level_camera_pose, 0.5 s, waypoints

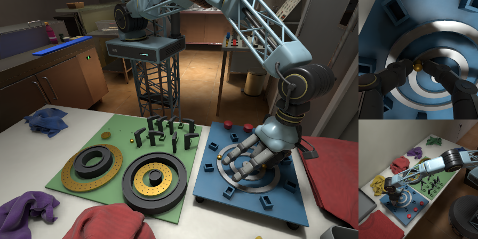R 260 457 361, -7 100 -1, -96 -7 -27, 13, tips 0 -20 177, 30 125 157, 0 17 179, -30 125 156. Camera 533, -2 60 80, 100 3 0
R565614340493600499404493473013t500500500i500500500m500500500r500500500

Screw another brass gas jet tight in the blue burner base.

R565614340493600499400493493000t500524489i500489509m500465481r500489509
